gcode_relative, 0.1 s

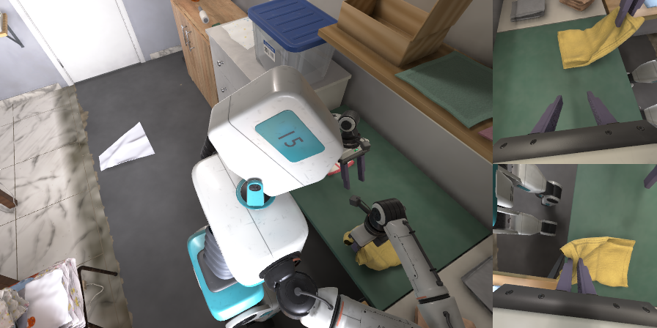R 353 -183 552, 0 0 -100, 100 4 0, 11. L 511 27 539, 2 -47 -88, -100 -4 0, 62. Base. Camera -81 -307 1452, 23 54 -81, 90 -44 -4

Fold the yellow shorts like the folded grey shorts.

T1 G91 G1 X-6.2 Y-0.4 Z0.9 A0.0 B0.7 C0.0 S6.1
